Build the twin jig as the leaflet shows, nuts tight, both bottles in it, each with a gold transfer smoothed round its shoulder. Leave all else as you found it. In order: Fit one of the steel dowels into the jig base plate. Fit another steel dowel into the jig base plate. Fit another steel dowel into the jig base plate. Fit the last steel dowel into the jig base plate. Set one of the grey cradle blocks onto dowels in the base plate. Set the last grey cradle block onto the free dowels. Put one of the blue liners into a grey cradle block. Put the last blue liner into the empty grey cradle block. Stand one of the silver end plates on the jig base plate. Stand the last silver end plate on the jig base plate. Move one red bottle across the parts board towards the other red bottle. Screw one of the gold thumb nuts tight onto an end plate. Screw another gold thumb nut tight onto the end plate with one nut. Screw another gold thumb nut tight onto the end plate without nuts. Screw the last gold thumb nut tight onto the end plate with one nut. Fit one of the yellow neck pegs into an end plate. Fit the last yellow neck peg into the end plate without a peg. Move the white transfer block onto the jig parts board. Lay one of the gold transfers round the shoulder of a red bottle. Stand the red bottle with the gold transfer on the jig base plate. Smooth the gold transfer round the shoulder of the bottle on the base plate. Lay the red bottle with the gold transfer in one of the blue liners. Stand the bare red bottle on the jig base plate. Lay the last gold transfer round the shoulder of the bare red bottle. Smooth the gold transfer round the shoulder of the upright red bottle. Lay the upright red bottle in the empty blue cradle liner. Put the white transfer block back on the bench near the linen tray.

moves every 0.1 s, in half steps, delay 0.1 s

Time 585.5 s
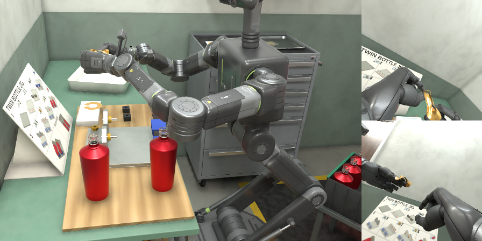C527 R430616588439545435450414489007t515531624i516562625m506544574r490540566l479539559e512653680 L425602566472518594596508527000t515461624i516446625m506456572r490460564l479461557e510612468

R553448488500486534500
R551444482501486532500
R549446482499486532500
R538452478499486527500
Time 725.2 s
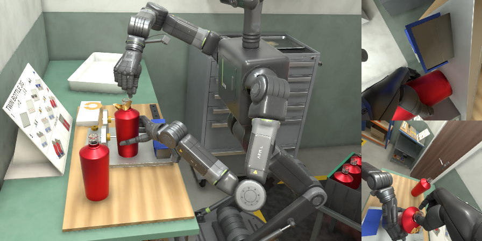C527 R466623533500600500472500404006t515532624i516562626m506544574r490540566l478539560e478580635 L460667535406533506493497400069t516499625i521414626m504415626r487415622l472399604e562677472

R501498503 Lt499448492r501509499l500501500
hold
Ll499498499
Li500531495l499505503
Li500530495l500502501
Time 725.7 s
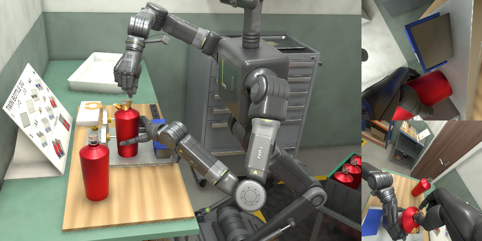C527 R466623533500600500472500404006t515532624i516562626m506544574r490540566l478539560e478580635 L460667535406534506493498400069t515499625i521414626m504414626r488414622l472398603e563677472

Ll501500500
Ll501502501
R500508500
R500518500
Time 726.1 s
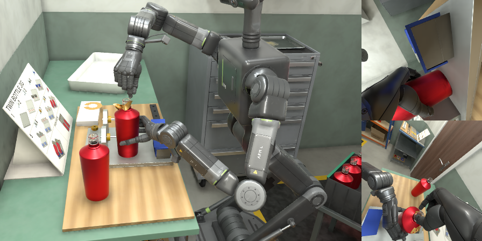C527 R466623533500600500472500404006t515532624i516562626m506544574r490540566l478539560e478580635 L460667535406533506493498400069t516499625i521414626m504415626r488415622l472398604e562677472

R502522501
R501520503
R501520503
R501518503e500500500
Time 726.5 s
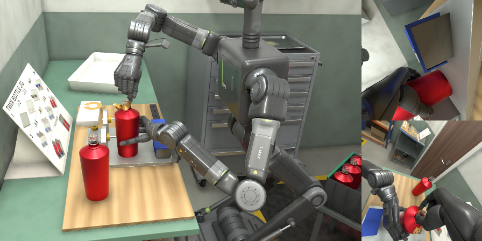C527 R466628533500600500472500404006t515532624i516562626m506544574r490540566l478539560e477582635 L460667535406533506493498400069t515499625i521414626m504415626r488415622l472398604e563677472

R501510503
R500502500
hold
hold
